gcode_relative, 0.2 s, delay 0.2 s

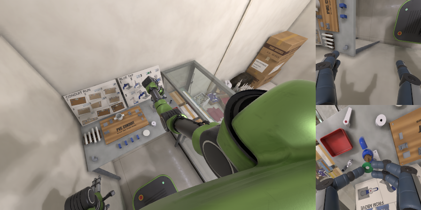R 650 -347 183, 1 -1 -100, 33 94 0, 13, tips 0 -16 129, 12 14 131, -12 13 130. L 243 220 194, 43 0 -90, -90 0 -43, 126, tips 0 75 145, 12 -74 147, -12 -74 147. Camera 98 -36 983, 52 -29 -80, -48 -88 0

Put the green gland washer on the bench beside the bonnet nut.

T1 G91 G1 X-12.9 Y6.9 Z2.0 A2.4 B-10.2 C-11.6 S0.0
T2 G91 G1 X-0.3 Y-0.1 Z0.1
